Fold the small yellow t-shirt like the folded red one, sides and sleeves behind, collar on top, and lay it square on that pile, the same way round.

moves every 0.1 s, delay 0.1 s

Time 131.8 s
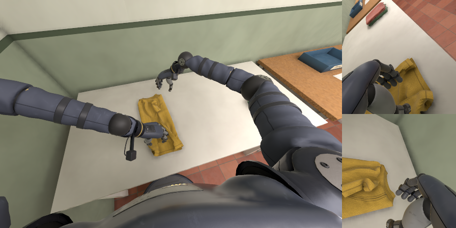C556 R493625381497600500406497533055t515512624i521583626m503583626r487583622l472586610e579574326 L487632299497600499405497468051t515486624i521420625m504420625r487419622l472417610e398537288 E487555

R502507493500488509500l500501500 L526501501499500508500i500497500r500497499l500498500
R502506493500488509500t500499500 L526501501499500508500l499498500
R501506493500488509500 L525501501498500507500e534501515
R500506493501488509500 L525501501498500507500l500499500e530508513
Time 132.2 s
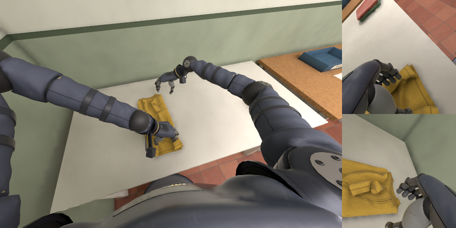C556 R493627378484599498402484516062t515508624i521586626m503586626r487586621l473588609e581578323 L497632299485599497406485469062t515492624i521415625m504415625r487414621l472412609e414534296 E487555

R500507494501488509500 L524502501498500508500e529512512
R501507494500488509500 L525502501498500508500e529513511
R501507493500488509500 L525502501498500508500e528515510
R501507493500488509500 L524501501499500507500e526516508
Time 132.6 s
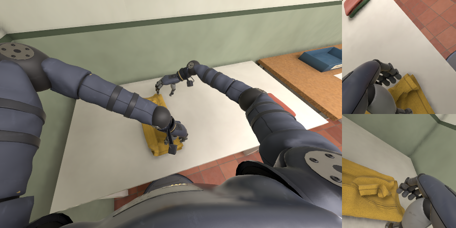C556 R493630375471596495404471498062t515508624i521586626m503586626r487586621l473588610e580585321 L508632300473596493409473469062t515492624i521415625m504415625r487414621l472412609e427538302 E487555

R501505495500491506500 L518501500499500505500e520514505
R500504497500495503500 L511501500499500503500e511512503
R498502498500498502500 L504502500e504511501
R497503499 L500505500e498513501
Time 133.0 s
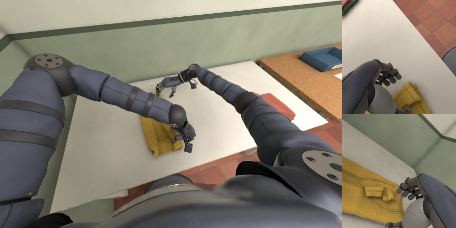C556 R492632373464593492408463487062t515508624i521586626m503586626r487586621l473588610e578588320 L514633300467594491411465470062t515492624i521415625m504415625r487414621l472412609e436545304 E487555

R496505498 L500509500e495520500
R494507498 L500512500
R493510497e497506500 L499515499e494528499
R491506498e492499500 L499513500e495524500
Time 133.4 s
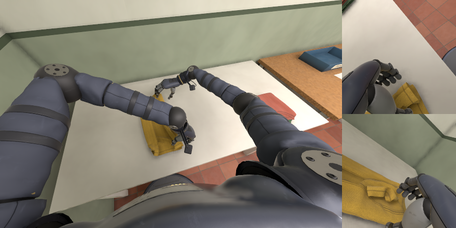C556 R490633372463593491408462487062t515508624i521586626m503586626r487586621l473588610e577589320 L514636300467594492411466470062t515492624i521415625m504415625r487414621l472412609e435551304 E487555

R490509496 L499513499e500514499
R489508496 L498510499e500508499
R489508496 L498506499
R488506496 L496502499
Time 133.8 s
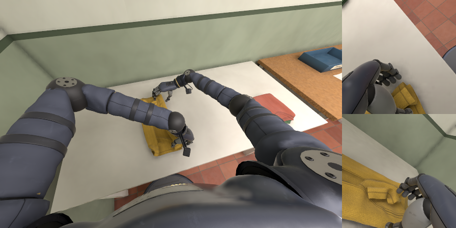C556 R486639371463593491408462487062t515508624i521586626m503586626r487586621l473588610e573592320 L514643300467594491411466470062t515492624i521415625m504415625r487414621l472412609e434560304 E487555

R488506496 L491500498
R487505496 L488500497
R487504495 L486500496
R488503495 L486500496
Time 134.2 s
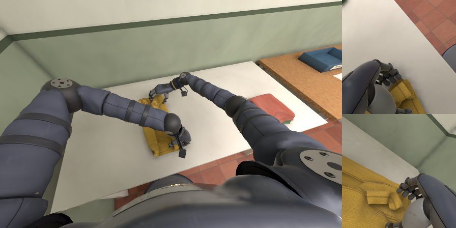C556 R480641369463593491408462487062t515508624i521586626m503586626r487586621l473588610e570593320 L510643299467594492411466470062t515492624i521415625m504415625r487414621l472412609e430560303 E487555

R487501496 L487499496
R487501496 L488499496
R487499495 L488497496
R486498494 L489496497
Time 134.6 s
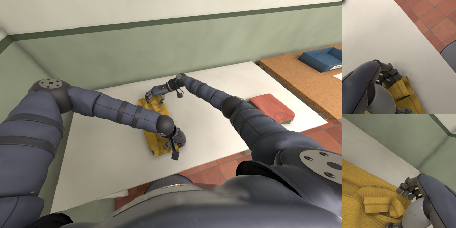C556 R475642367463593491408463487062t515508624i521586626m503586626r487586621l473588610e566594320 L504643297467594492411466470062t515492624i521415625m504415625r487414621l472412609e425559302 E487555

R487498494 L490495497
R487498495 L490495496
R487498495 L489497496e491494497
R486498494 L488499496e490494497
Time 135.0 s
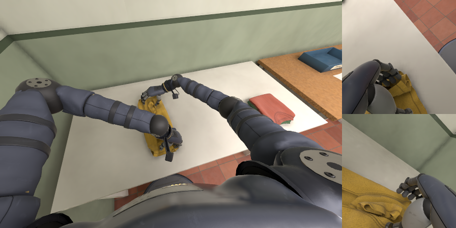C556 R469641364463593491408463487062t515508624i521586626m503586626r487586621l473588610e563594320 L499641296467594492411466470062t515492624i521415625m504415625r487414621l472412609e420558301 E487555

R487499494 L488501496
R487500495 L488503496
R486499495 L488504497
R486500494e493497502 L488504496
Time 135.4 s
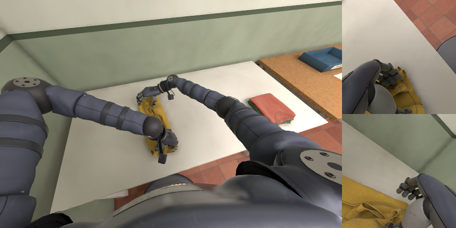C556 R463640362463593491408463487062t515508624i521586626m503586626r487586621l473588610e560594320 L494641294467594492411466470062t515492624i521415625m504415625r487414621l472412609e415556299 E487555

R487500494 L490503496
R487500494 L492502498
R487502494 L493501498
R488502495 L494500498
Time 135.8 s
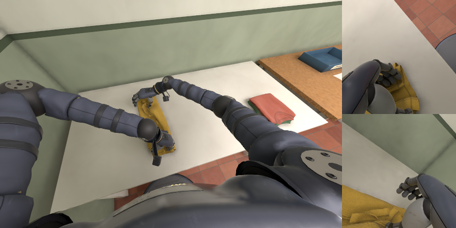C556 R457640359463593491408463487062t515508624i521586626m503586626r487586621l473588610e557594321 L490642293467594492411466470062t515492624i521415625m504415625r487414621l472412609e411556297 E487555

R490500495 L494498498
R493496495 L495495499
R497491497 L496491499
R500487498 L498487500
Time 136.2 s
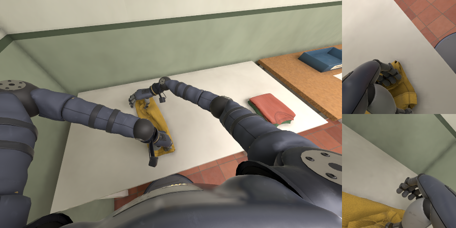C556 R453640357463593491408463487062t515508624i521586626m503586626r487586621l473588610e555594320 L488641292467594492411466470062t515492624i521415625m504415625r487414621l472412609e409556296 E487555

R501486499 L499486500
R501485500 L499487500
R501485500500499500500 L499488501
R501486500 L500488500
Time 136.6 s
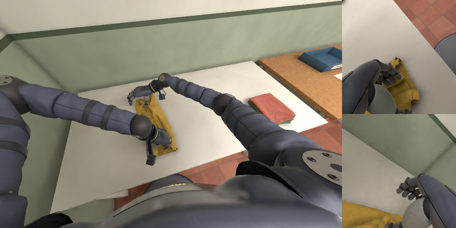C556 R454633357463593492408462487062t515508624i521586626m503586626r487586621l473588610e556592322 L487635292467594492411466470062t515492624i521415625m504415625r487414621l472412609e407551295 E487555

R500490500 L500491500
R500493500 L500495501
L500498501
L500499500
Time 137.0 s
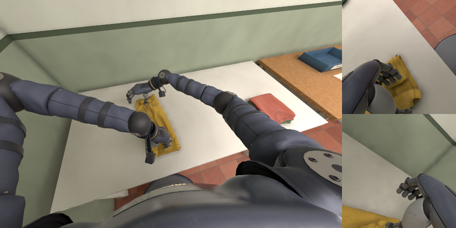C556 R454629357464593491408463486062t515508624i521586626m503586626r487586621l473588610e557590323 L487632292467594492411466470062t515492624i521415625m504415625r487414621l472412609e406549295 E487555

hold
hold
R502500501t500504500i500497500m501495500r500496500l500497500 L499499504t500495500i500504500m500504500r500505500l500504500e501495500
R504500502t500512500i500490500m501488500r500488500l500489500 L497499508501500500500t500487500i500512500m500512500r500512500l500512500
R507500505500501502500t500512500i500490500m500488500r500488500 L494498516501499499500i500512500m500512500r500512500l500511500
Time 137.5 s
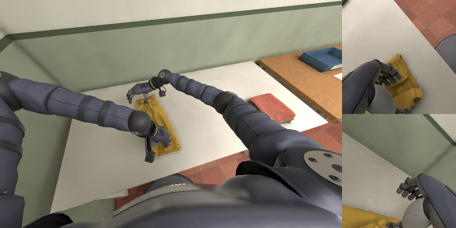C556 R454629357464593491408463486058t515510624i521584626m504583626r487584621l473585610e558590323 L487631293467594492411466470058t515489624i521417625m504417625r487417621l473415610e407548295 E487555

R510500506499500503500t500511500i500489500m500487500r500488500l500491499 L491497523501499498500t500489500i500512500m500512500r500512500l500510500
R512501508499500503500t500510500i500487500m500487500r500488500l500490499 L488497528501499497500t500491500i500512500m500512500r500512500l500511500
R513502509499500503500t500510500i500486500m500488500r500488500l500489500e507501499 L486497531501499497500t500491500i500512500m500512500r500512500l500511500
R513502509499500503500t500510500i500493499m500493499r500495500l500490500 L484498533502498497500t500490500i500505500m500505500r500505500l500507500
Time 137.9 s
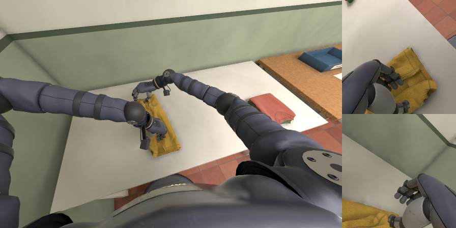C556 R459630361460591491410459487028t515524625i521569626m504566626r487567622l473571609e560591322 L482630304470595493410469468027t515475624i521433626m504433625r487433621l472430610e402546292 E487555

R512502509499500503500t500504500i500494499m500496499r500496500l500495500 L484498533502498497500t500497500i500504500m500504500r500504500l500505500
R510503508499500503500t500504500l500497500 L483498531501498497500t500497500i500502500e489499492
R509502508499501503500t500502499 L481499531501499497500t500499499i500503499e491500493
R508503508500500502500t500508497i500495499m500498499 L479500530502499496500t501492498i500505499m500503499
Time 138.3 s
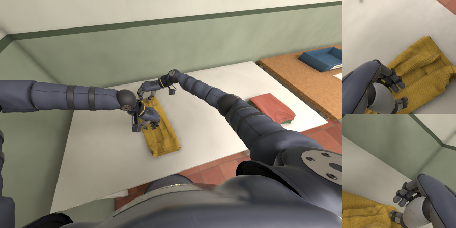C556 R463631364455589489412454488014t515531625i521561625m504560625r487562622l472564609e562592321 L475630318475597494410474465015t515469624i521439626m504439625r487438621l472437610e397546288 E487555

R508503508500500502500t500501500i500500501m500500501 L477501528502499495500t500498500i500501500m500501500
R506503508i500501501m500501501 L475502527502499495500t500495499i500502499m500502499
R506504508 L474502526502499495500t499502501i500498500m500499500
R505504507500500501500i500501500 L475502526501499495500
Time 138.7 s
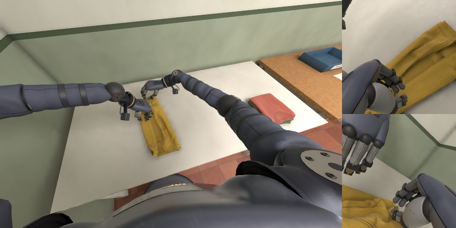C556 R467632368453588489413452488012t515534624i521560626m504561626r487561622l472563609e562593321 L465630331482598496409481463008t515464623i521442624m504441625r487439621l472437610e391550283 E487555

R505504506 L475503526501499495500i500498501
R504505505499500501500 L477504528502499495500e495513494
R502504504e495500501 L478504529502499494500e499513498
R500504502 L481506530502499494500
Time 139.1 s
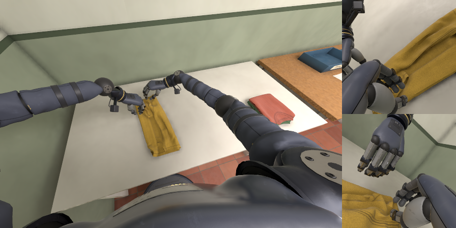C556 R468635371452587488414451489013t515533624i521561626m504561626r487561622l472563609e559594321 L454633343490599498408490461012t515466624i521440625m504440625r487439621l472437610e388557280 E487555

R500504502 L483507531502500495500
R499503502 L485507532502500495500
R498504501 L486510531501500494500
R498503500 L488510528501500495500
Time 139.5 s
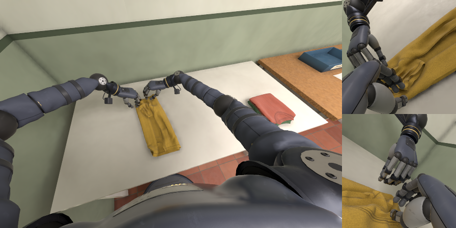C556 R468636371452587488414451489013t515533624i521561626m504561626r487561622l472563609e558593321 L447635357499600500408499461012t515466624i521440625m504440625r487439621l472437610e390564281 E487555

R498503500 L490509525502500496500
L494506518502500497500
R499501499 L497504510
R499500499
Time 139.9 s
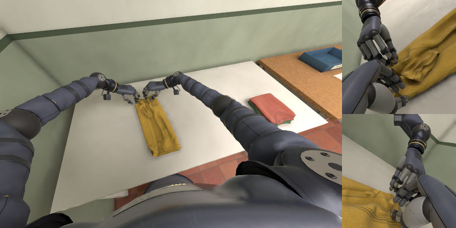C556 R467637371452587488414451489013t515533624i521561626m504561626r487561622l472563609e556594321 L444638366505600502408505461012t515466624i521440625m504440625r487439621l472437610e397571285 E487555

L499500501
hold
hold
R499505500500499501500 L501507500500499499500e501501501
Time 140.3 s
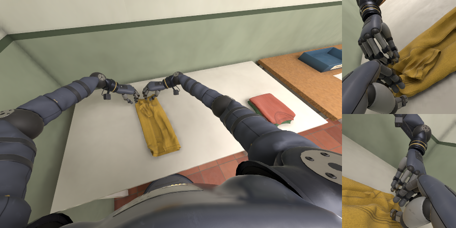C556 R467637371452587488414451489013t515533624i521561626m504561626r487561622l472563609e556594321 L443639367504600502408505461012t515466624i521440625m504440625r487439621l472437610e398572286 E487555

R498511499 L500513499499499499500
R499515499 L499516499
R500515500 L500516500
R500513499 L500514500
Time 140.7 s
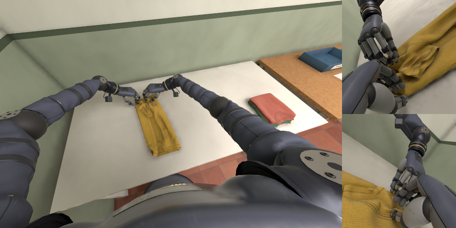C556 R467642371451586488414450488013t515533624i521561626m504561626r487561622l472563609e554595320 L443644367505600501409505460012t515466624i521440625m504440625r487439621l472437610e399573287 E487555

R500510500 L501509500
R500507500 L500505500
R500504500 L500503499
R504502501 Lm500499501
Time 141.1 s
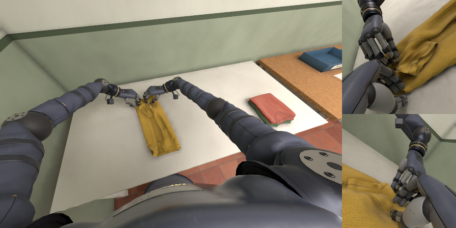C556 R466645371451586488414450488012t515533624i521561626m504561626r487561622l472563609e550596319 L443647367505600501409505460011t515466624i521440625m504440625r487439621l472437610e401576287 E487555

R506501503 L500502500i500499500
R507501503t499499500
R507500503t499498500 L500502500500500500500
R508501503 Li500499501m501499501
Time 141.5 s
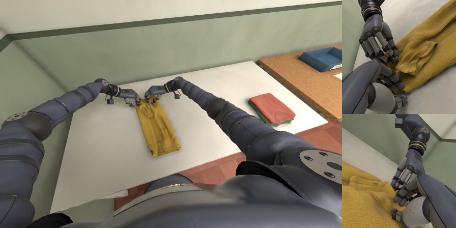C556 R469646372451586488414450488011t515535624i521561626m504561626r487561622l472563609e551596320 L443647367505600501409506460011t515467624i521440625m504440625r487439621l472437610e401576287 E487555

R508501504t499497501 L500502499
R507500504
R507500503 Li500498500
R508501503 Lm500498500
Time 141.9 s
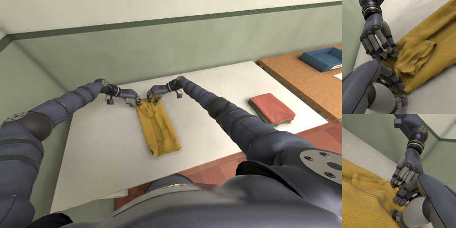C556 R472646373451586488414450488012t515534624i521561626m504561626r487561622l472563609e552595320 L443647367506600502409506460012t515467624i521440626m505440626r487439621l472437610e400576287 E487555

R508501503
R508500504t500497500
R507500503 Lm499499501
R507500503 Li500499501
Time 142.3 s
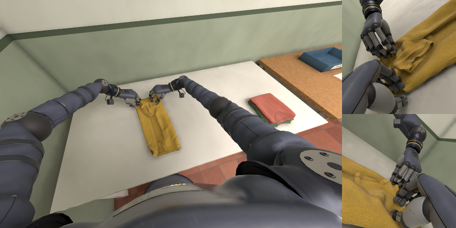C556 R476646375451586488414450488012t515533624i521561626m504561626r487561622l472563609e553595320 L443647367506600502409506460012t515467624i521439625m505439625r487439621l472437610e400576287 E487555

R507500503
hold
R501499501
R501494500
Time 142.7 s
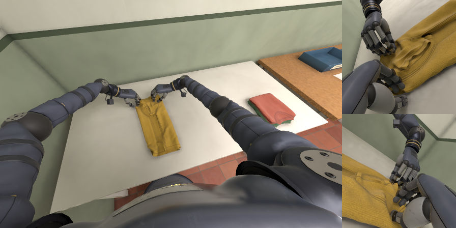C556 R478646375451586488414450488013t515532624i521561626m504561626r487561622l472563609e554594320 L443647367506600502409506460012t515467624i521440626m504439625r487439621l472437610e400576287 E487555

R502487501t501499501e512496502 L500501500
R502482501t501501500e515493502 L500494500i500498500
R502479501 L500486500
R501480500 L500478500
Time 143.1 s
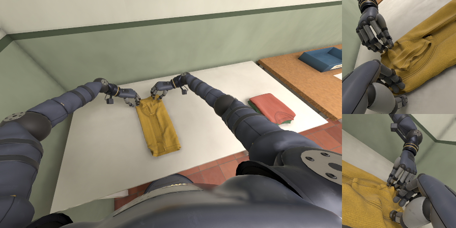C556 R478640376451587488414450488014t515532625i521561626m504561626r487561622l472563609e558593321 L443646367506600501409506460013t515467624i521439626m504439626r487439621l472437610e400576286 E487555

R500482499t500501500 L500475499i500501500m500501499
R500489499 L500483499
L500494500
hold
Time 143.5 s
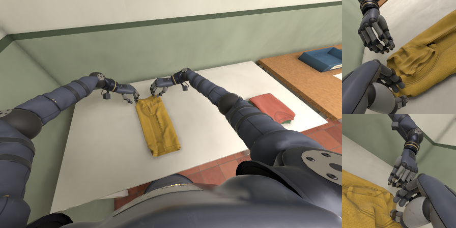C556 R479634376451587488414450488013t515533624i521561626m504561626r487561622l472563609e562592322 L443638367505600501409505460012t515467624i521439626m504439625r487439621l472437610e397571286 E487555

hold
R502498497500501499500t500496500i500503500m500503500r500503500l500504500 L502497496500498500500t500505500i500496500m500496500r500496500l500496500
R506496492500503498500t500488500i500512500m500512500r501510500l500510500 L504494491500496501500t500513500i500488500m500487500r500488500l501490500e489489494
R511492483499505495500l500510500 L506488484499493502500r501490500
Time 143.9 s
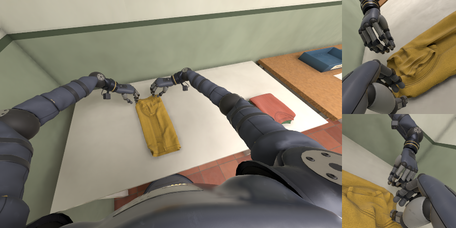C556 R479633375452587489413451489016t515531624i521562626m504563626r487563622l472565609e564592321 L444637365505600501409505458017t515469624i521437626m504437625r487437621l472435610e396571285 E487555

R515490475498507493500r500509500l500508500 L510483476499491503500r500492500l500492500
R517490469497509491500l500504500 L514484469499488503500r500497500
R518492464497511490500 L516488464499486503500
R517495461498511491500t500499500e546483488 L517494462499486502500e487468488
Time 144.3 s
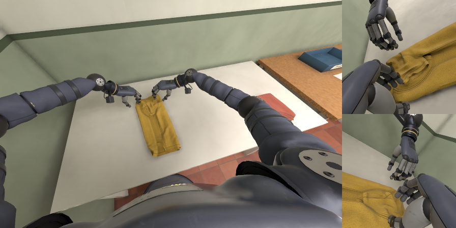C556 R486630364462592491408462501036t515521624i521573626m504573626r487574622l472575609e581591318 L448631354501600500417501444037t515479624i521427626m504427625r487427621l472425610e388561280 E487555

R516498459499511492500e541480488 L519498461499486500500e491471491
R516500459499511492500e535481488 L521500460499485499500e491489490
R516500459498511492500e530483488 L522500460499485499500e491506489
R515500459498511492500 L522500460500486500500
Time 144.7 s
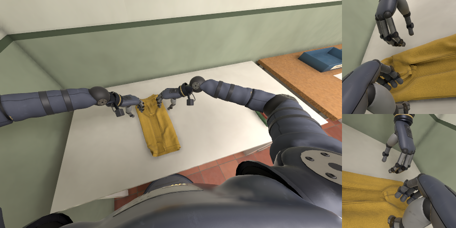C556 R494629347473596496405474518037t515521624i521573626m504573626r487574622l472575609e600583312 L457630337500600500431500428037t515479624i521427626m504427625r487427621l472425610e383551275 E487555

R514500460499511492500 L522500461500486500500
R514501460499511492500 L522500462500485500500
R514502460498511492500 L523500462500485500500
R512502460499511491500 L523500462500486500500
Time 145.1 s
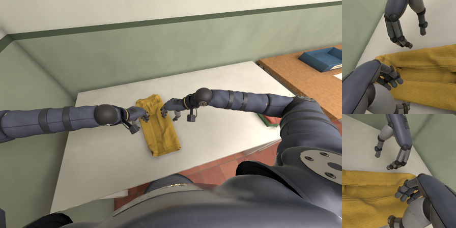C556 R501629329484599499407486534037t515521624i521573626m504573626r487574622l472575609e609579307 L467630320500600500448500415037t515479624i521427626m504427625r487427621l472425610e381558272 E487555

R510503461499512491500 L522501462500486500500e515519514
R509507462499511493500 L521505462500487500500
R508512462500509495500 L520511463499489500500
R507516467501507496500 L518516468499492500500
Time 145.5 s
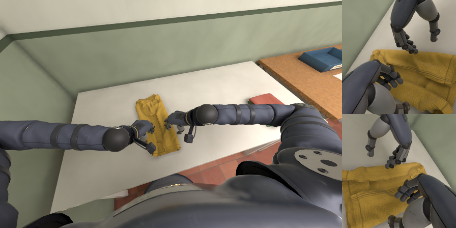C556 R507632312495600499413496550037t515521624i521573626m504573626r487574622l472575609e611584303 L477631303500600500466500406037t515479624i521427626m504427625r487427621l472425610e386568276 E487555

R505517473500505497500 L515517474500494500500
R503514481500503498500 L510514481500496501500
R501509489500502498500 L505510488500497501500e511512505
R501505495 L502505495
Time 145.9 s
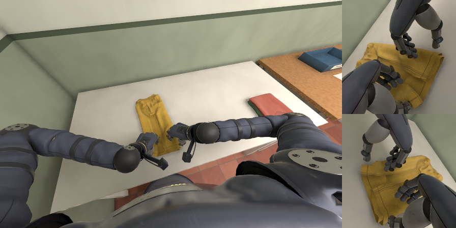C556 R509638301499600500417499556037t515521624i521573626m504573626r487574622l472575609e610591298 L482638293500600500474500403037t515479624i521427626m504427625r487427621l472425610e395581280 E487555

hold
R500500500500500500500
hold
L501500500
R499502501 L500502500
R498505502 L500505501
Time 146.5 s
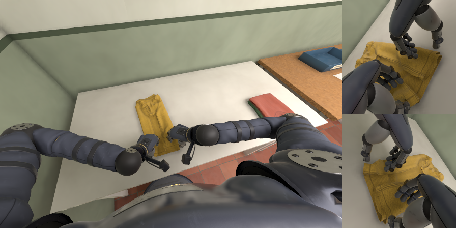C556 R509639301500600500417500556037t515521624i521573626m504573626r487574622l472575609e610593298 L483638292500600500475500403037t515479624i521427626m504427625r487427621l472425610e396582281 E487555

R497508502500501500500 L500508502
R496509503 L500510503
R497508503500501500500 L499509502
R498506502500501500500 L500507501499501500500
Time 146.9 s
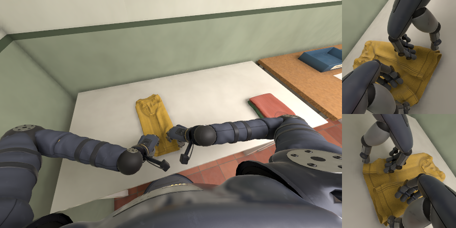C556 R508642302500600500418500557037t515521624i521573626m504573626r487574622l472575609e609594298 L483642293500600500475500403037t515479624i521427626m504427625r487427621l472425610e396584280 E487555

R498503501 L500504501
hold
R500500500
hold
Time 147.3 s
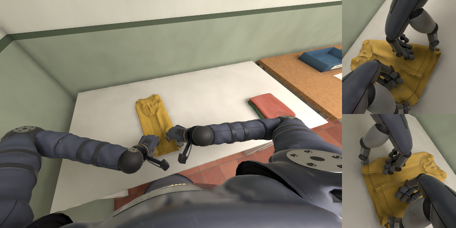C556 R507644302500600500418500558037t515521624i521573626m504573626r487574622l472575609e608595298 L482644293500600499474499403037t515479624i521427626m504427625r487427621l472425610e396584279 E487555

L500500500
R500504500 L500504500
R501508500 L500508500
R501509500 L500509500
R500508499 L499509500
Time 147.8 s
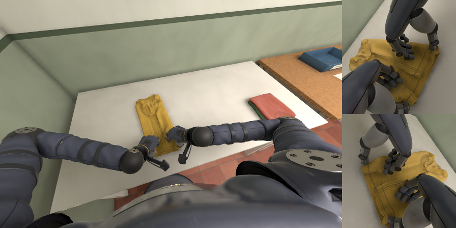C556 R507646302500600500418500558037t515521624i521573626m504573626r487574622l472575609e608596297 L483646293500600499474499403037t515479624i521427626m504427625r487427621l472425610e396585279 E487555

R500507499 L499508500
R500507500 L500507500
R501507500m500501500 Li500499500
R501505500i500501500m500501500 L499505499
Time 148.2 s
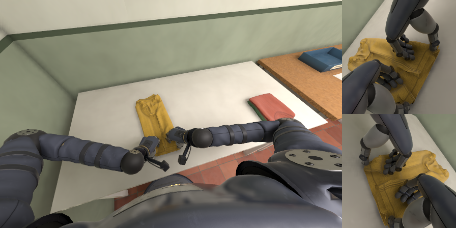C556 R507648303499600501418499558037t515520624i521572626m504572625r487574622l472575609e608597297 L482648294500600501474501403037t515480624i521428625m504428624r487427621l472425610e396587279 E487555

R501504500 L499504500m501499502
Rm500501500
R501503500 L499504499499500500500t501500500i500498500
Lm500498502
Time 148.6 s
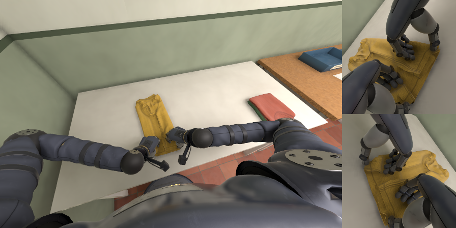C556 R507648303499600501418499558037t515520624i521573625m504573625r487574622l472575609e608597296 L482648294500600501474501403037t515480624i521428625m504428625r487427621l472425610e396587278 E487555

L500503499
Lm500498502
Ri501501500m500501501
Lm500497501
Rt500502500i500498500m500498501r500497500l500498500 Lt500497501i500501501m500500501r500502500l500502500
Rt500506499i500497500m500499500r500494500l500495500 Lt500495499i500501500m500501500r500506500l500506500
Rt501512498i500494499m500498499r500494500l500495500 Lt501488498i500505499m500504499
